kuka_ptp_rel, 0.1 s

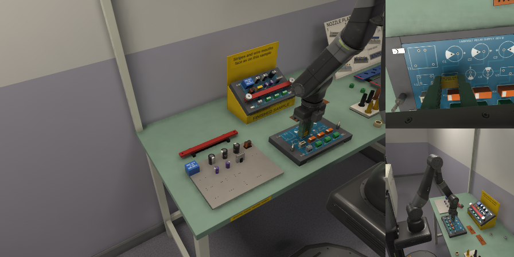R joints -8 34 116 0 30 9, 403 -19 40, 0 0 -100, -1 -100 0, 25. Torso joints 506. Base. Camera -99 684 693, 72 -33 -61, -48 -88 -8

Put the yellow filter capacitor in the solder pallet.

PTP_REL {A1 0.00, A2 0.28, A3 0.06, A4 0.00, A5 -0.34, A6 0.00}
GRIP(0.0)
